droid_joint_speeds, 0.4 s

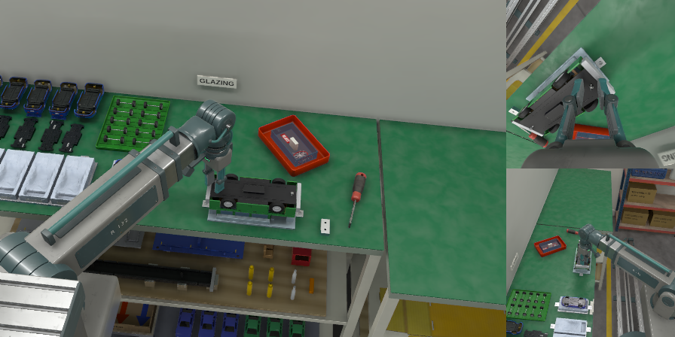R joints 34 95 33 33 0 -95 3, 483 -293 103, 0 0 -100, 60 80 0, 22. Torso joints 599. Base. Camera -562 -425 1337, 67 2 -74, 9 -99 5

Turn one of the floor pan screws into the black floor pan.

[-0.01, -0.04, -0.001, -0.001, 0.00, 0.04, 0.14, 0.77, 0.000, 0.000, 0.000, 0.000]
